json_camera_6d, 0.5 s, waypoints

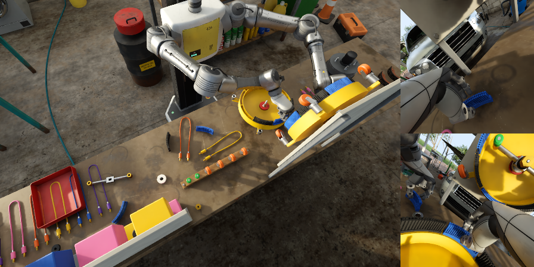R 444 -84 1046, 18 63 76, 53 59 -61, 5, tips 17 39 134, 26 61 135, 7 60 135, -11 46 60. L 694 -70 1129, 0 44 90, -19 -88 43, 28, tips 15 -28 134, 26 -73 135, 7 -73 135, -11 -43 71. Base. Camera 1024, 0 -44 -90
{"right": {"position": [0.444, -0.084, 1.046], "rotation": [0.829, -0.510, 0.230, 0.531, 0.587, -0.611], "gripper": 0.005, "thumb": [0.017, 0.039, 0.134], "index": [0.026, 0.061, 0.135], "middle": [0.007, 0.060, 0.135], "ring": [-0.011, 0.046, 0.060]}, "left": {"position": [0.694, -0.070, 1.129], "rotation": [-0.982, 0.169, -0.081, -0.187, -0.882, 0.432], "gripper": 0.028, "thumb": [0.015, -0.028, 0.134], "index": [0.026, -0.073, 0.135], "middle": [0.007, -0.073, 0.135], "ring": [-0.011, -0.043, 0.071]}, "base": [0.000, 0.000, 0.000]}

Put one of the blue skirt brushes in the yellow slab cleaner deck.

{"right": {"position": [0.443, -0.080, 1.051], "rotation": [0.833, -0.506, 0.222, 0.522, 0.589, -0.617], "gripper": 0.000, "thumb": [0.015, 0.056, 0.127], "index": [0.024, 0.055, 0.133], "middle": [0.006, 0.052, 0.131], "ring": [-0.011, 0.046, 0.060]}, "left": {"position": [0.695, -0.070, 1.129], "rotation": [-0.982, 0.169, -0.081, -0.187, -0.882, 0.432], "gripper": 0.029, "thumb": [0.015, -0.027, 0.134], "index": [0.026, -0.073, 0.135], "middle": [0.007, -0.073, 0.135], "ring": [-0.011, -0.044, 0.071]}, "base": [0.000, 0.000, 0.000]}
